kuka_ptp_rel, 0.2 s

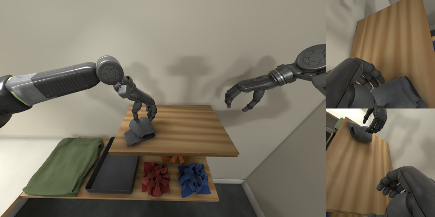R joints 89 65 -59 89 119 -86 -39, 444 -302 457, 5 12 -99, 34 93 13, 44, tips 15 17 125, 21 77 125, 4 76 126, -12 77 122, -28 79 109. L joints 110 40 -91 104 106 -68 4, 425 78 409, -6 12 -99, -47 87 13, 40, tips 15 -19 125, 21 -74 125, 4 -74 126, -12 -75 122, -27 -76 109. Torso joints 399. Base. Head 0 35. Camera 80 -1 707, 81 0 -58, 0 -100 0

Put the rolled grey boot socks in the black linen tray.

R: GRIP(44.1)
L: PTP_REL {A1 -0.09, A2 -1.70, A3 -0.27, A4 -1.53, A5 0.45, A6 -1.20, A7 -0.32}
L: GRIP(36.6)
L: SET_thumb({thumb_x 0.0, thumb_y -3.5, thumb_z 0.0})
L: SET_little({little_x 0.0, little_y 2.1, little_z 0.8})
